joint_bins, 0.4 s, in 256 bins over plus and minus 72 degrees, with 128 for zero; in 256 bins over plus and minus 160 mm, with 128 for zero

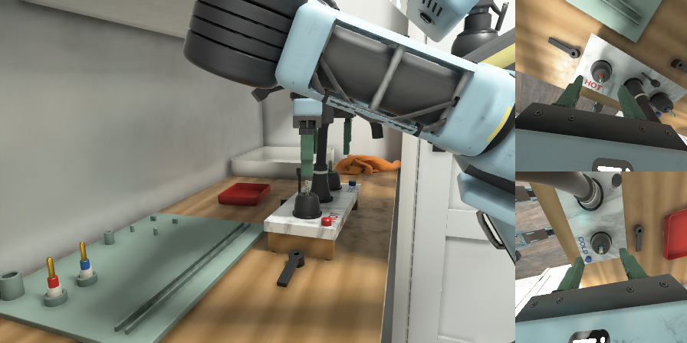R joints 140 32 -87 117 111 -95 -7, 400 -102 157, 0 -1 -100, 100 6 0, 64. L joints 144 32 -90 120 -67 91 -75, 387 100 157, 1 1 -100, 31 -95 0, 64. Torso joints 359. Base. Camera 179 714 287, 44 -87 -21, -89 -44 -3

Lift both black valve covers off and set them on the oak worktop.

125 128 126 130 124 130 129 149 125 128 126 130 124 126 129 149 128 128 128 128
